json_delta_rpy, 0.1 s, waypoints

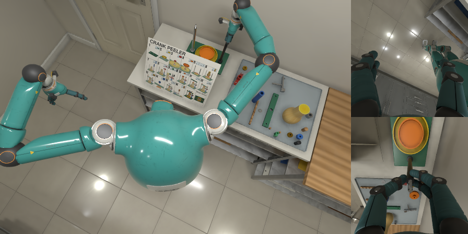R 529 -411 225, 0 0 -100, 90 -44 -1, 4, tips 0 -13 145, 12 8 146, -12 8 146. L 231 430 278, 0 0 -100, 0 -100 0, 126, tips 0 75 145, 12 -74 147, -12 -74 147. Base. Camera -175 -42 1131, 30 -3 -95, -10 -100 0

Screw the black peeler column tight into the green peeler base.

{"right": {"position": {"x": 0.7, "y": -0.6, "z": 0.4}, "rotation": {"roll": 0.0, "pitch": 0.0, "yaw": -15.6}, "grip": 0.00, "thumb": {"thumb_x": 0.0, "thumb_y": 14.4, "thumb_z": -6.4}, "index": {"index_x": 0.0, "index_y": -10.6, "index_z": -4.0}, "middle": {"middle_x": 0.0, "middle_y": -8.5, "middle_z": -3.9}}, "left": {"position": {"x": 0.5, "y": -0.1, "z": 0.4}, "rotation": {"roll": 0.0, "pitch": -0.1, "yaw": 0.0}}}
